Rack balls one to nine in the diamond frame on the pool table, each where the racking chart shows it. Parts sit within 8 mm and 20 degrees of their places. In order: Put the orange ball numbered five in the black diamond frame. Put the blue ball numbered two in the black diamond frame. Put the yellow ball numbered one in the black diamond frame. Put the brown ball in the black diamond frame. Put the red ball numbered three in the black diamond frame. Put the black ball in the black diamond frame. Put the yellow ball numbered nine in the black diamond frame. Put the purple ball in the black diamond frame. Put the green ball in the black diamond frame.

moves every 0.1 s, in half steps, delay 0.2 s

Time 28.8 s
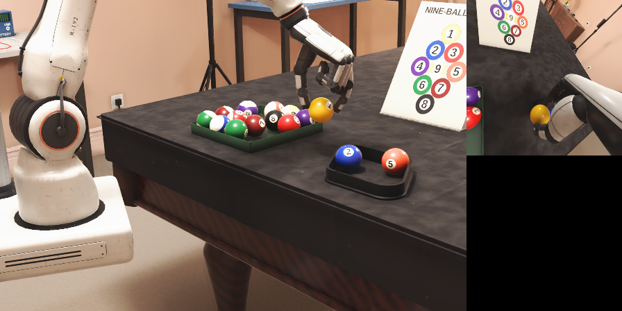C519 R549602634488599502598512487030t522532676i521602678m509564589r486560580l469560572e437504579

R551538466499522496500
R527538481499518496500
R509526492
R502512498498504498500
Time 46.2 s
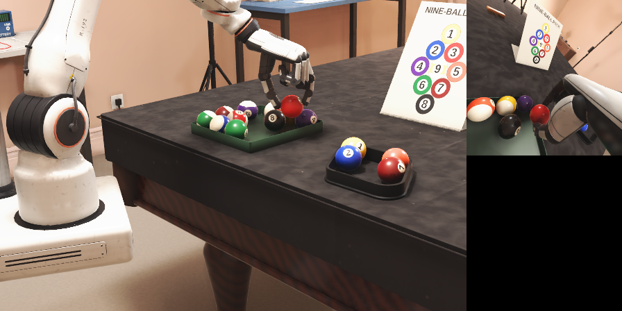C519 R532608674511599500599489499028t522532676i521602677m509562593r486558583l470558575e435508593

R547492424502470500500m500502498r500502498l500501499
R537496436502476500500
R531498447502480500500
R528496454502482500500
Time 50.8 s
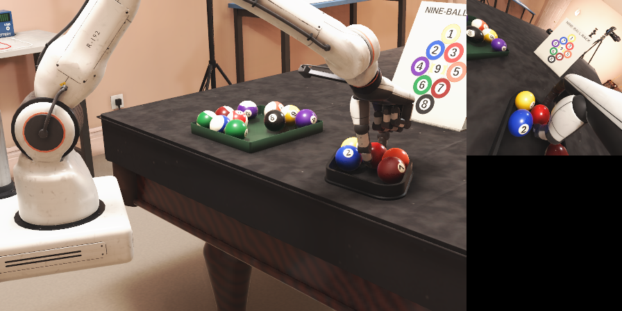C519 R572624614506599509558489581033t521530677i521604678m509564589r485561579l469560572e462515568

R486424515500492500500i500503500m500497510r500498505l500498504
R471426540500488500500t501497500m500498512r500497510l501497508
R453442566500484500500m500500509r500499506l501499504
R443466584498484502500m500500507r500500505l502497505
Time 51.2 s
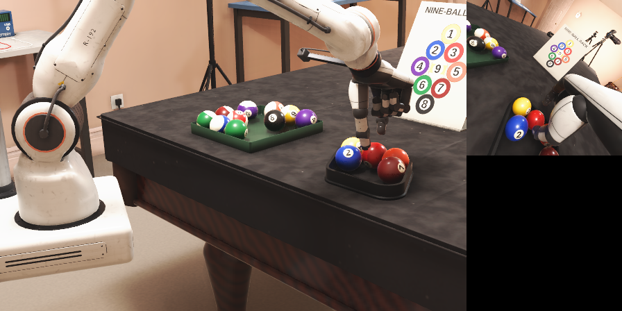C519 R571613615506599509556489582039t521525677i521608678m509562594r486560582l469558575e458512568

R438484591498482502500r500500503l501498504
R436494593500482502500i501500500r500500503
R436498591502482500500r500500503l500500502
R435498589502482500500r500500502l500501502
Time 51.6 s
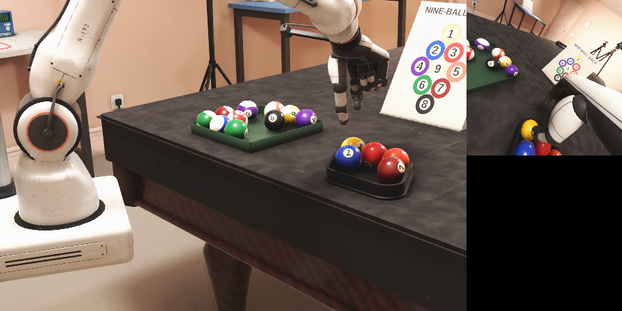C519 R560605632505600508546490589039t522524677i521608678m509562604r486558590l470555582e452509572

R435498589502482502500r500499502
R436498591502482502500
R437498589502484502500
R436498591502484502500
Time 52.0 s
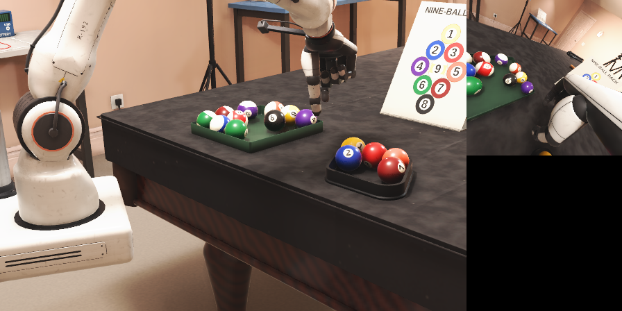C519 R546605653504600509533490594039t522524677i522608678m509561605r486558593l469555584e448508577

R436500591502482500500
R439504587502482500500
R442510582502484502500
R455518561502488502500
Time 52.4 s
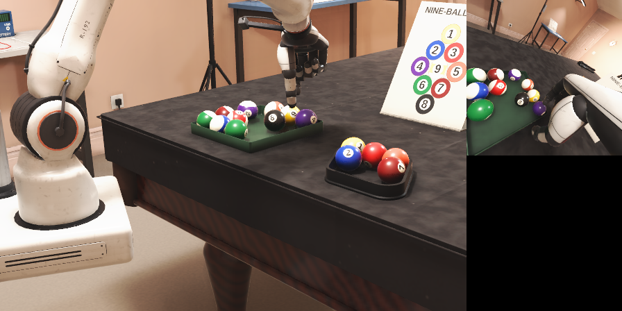C519 R532605673502600509521491597039t522524677i522608678m509561605r486557594l469555585e446509583

R469526538502490500500
R487520517
R497508505
R500502498
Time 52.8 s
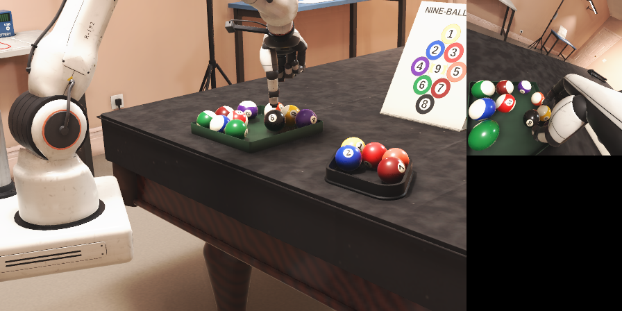C519 R522610687501600509511491599039t522524677i522608678m509561605r486557594l469555585e447511589

hold
hold
hold
R500512498
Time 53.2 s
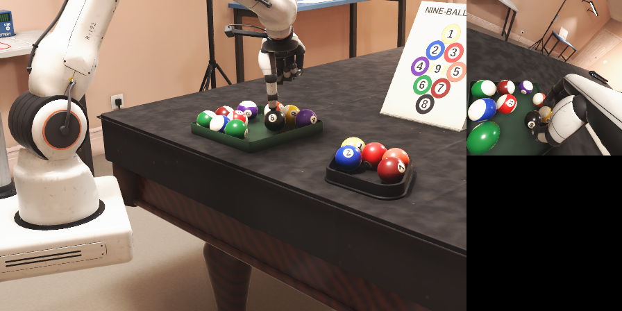C519 R522611688501600510510490599039t522524677i522608678m509561605r486557594l469555585e447511590

R500526500502498500500
R500540502
R500542502
R498540502
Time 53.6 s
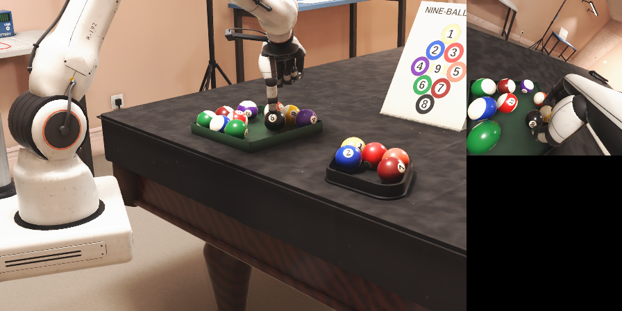C519 R522614688501599510509490599039t522524677i522608678m509561605r486557594l469555585e448512591

R498526500
R498510498
R500502498
hold
